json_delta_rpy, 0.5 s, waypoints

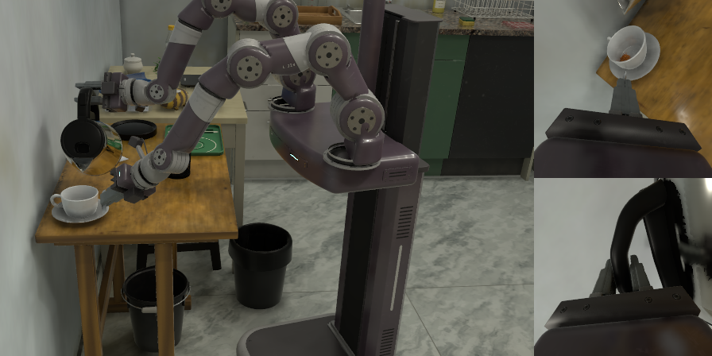R 612 -309 1014, 86 -49 -12, 17 50 -85, 28. L 588 -32 835, 60 -51 -62, -79 -28 -54, 0. Base. Camera 696 1346 1512, -32 -85 -41, -94 33 4

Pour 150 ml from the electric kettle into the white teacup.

{"right": {"position": {"x": 2.0, "y": 5.7, "z": 2.0}, "rotation": {"roll": -0.7, "pitch": 0.2, "yaw": 0.0}, "grip": 0.00}, "left": {"position": {"x": 0.1, "y": -0.1, "z": -0.1}}, "base": {"forward": 0.7, "left": 0.6, "turn_left": 0.0}}
